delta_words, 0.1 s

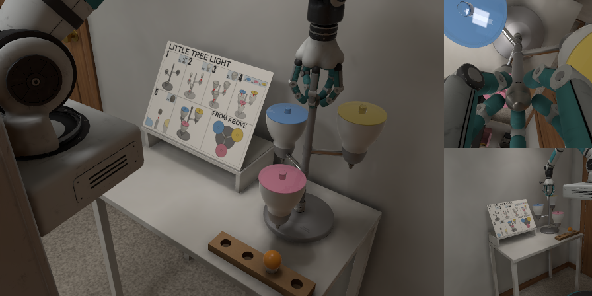R 220 463 908, 0 100 0, 30 0 -95, 33, tips 0 -24 146, 23 -8 146, 14 20 146, -14 20 146, -23 -8 146. Base. Camera 845, 0 55 83, 100 0 0

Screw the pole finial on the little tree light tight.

R right 0 ccw 25t500500500i500500500m500500500r500500500l499500500 B500500500
